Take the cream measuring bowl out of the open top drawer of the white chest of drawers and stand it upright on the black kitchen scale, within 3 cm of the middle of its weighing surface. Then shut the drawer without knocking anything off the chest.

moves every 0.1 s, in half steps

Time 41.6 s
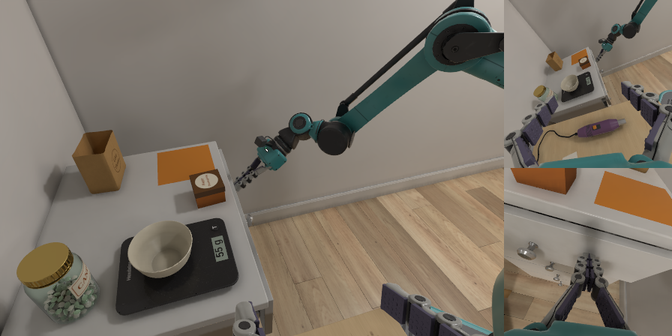C538 R482643412425560472466500594000e593538392 L510558278472549583596520521116e611481267

R466496490
R477496493
R485496496
R492496497
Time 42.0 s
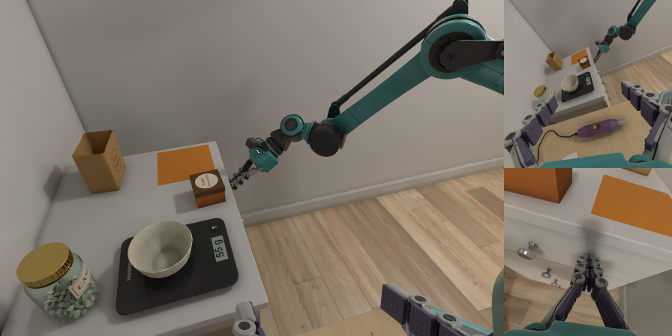C538 R477643411425560472466500594000e592540391 L510558278472549583596520521116e611481267

R492496497
hold
hold
R504494501
R521492505500500502500
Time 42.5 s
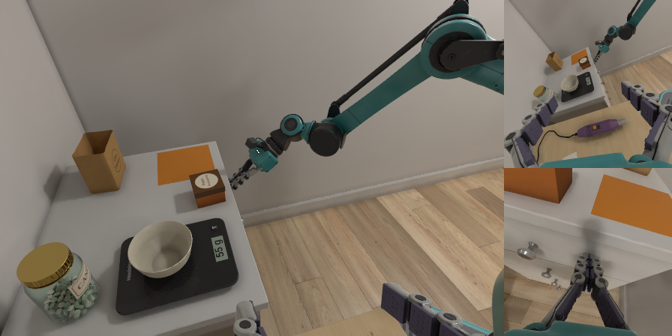C538 R477643411425560473466500594000e592540391 L510558278472549583596520521116e611481267

R548484514
R576472522500498500540
R588456524500498500540
R588444524500500500540
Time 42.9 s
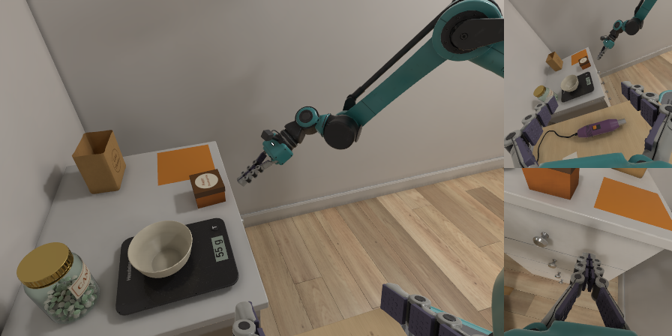C538 R490638414425560472465500594006e597533393 L510558278472548583596520521116e611481267

R579434519500500500540
R569432517500500500540
R550444513500500500540
R533460508500500500540
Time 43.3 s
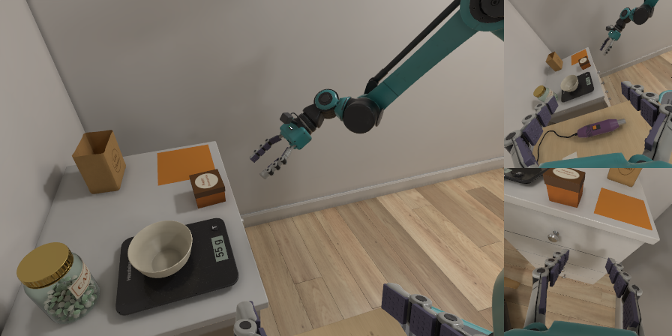C538 R501628417425560473466500594087e605520393 L510557278472548583596520521116e611481267

R517478506500500500540
R506488503500500500521
hold
R502496500
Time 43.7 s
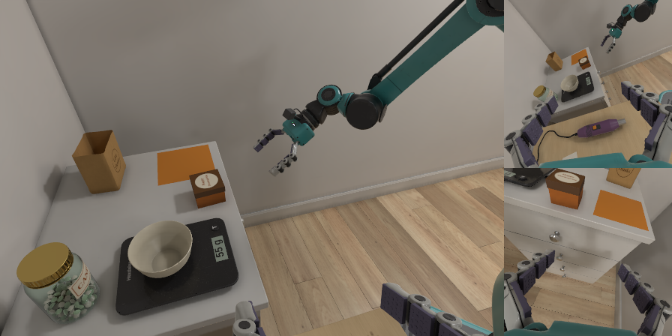C538 R503626418425561473466500594116e607518393 L510558278472549583596520521116e611481267

hold
hold
hold
hold
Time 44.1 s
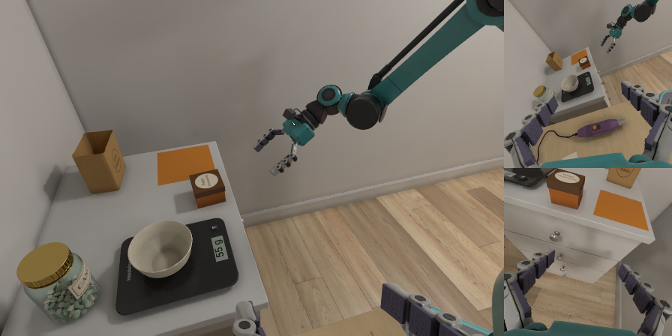C538 R503626418425561473466500594116e607518393 L510558278472549583596520521116e611481267

hold
hold
hold
hold
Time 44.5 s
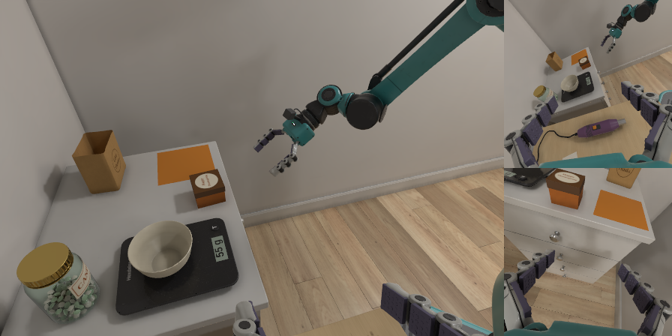C538 R503626418425561473466500594116e607518393 L510558278472549583596520521116e611481267

done
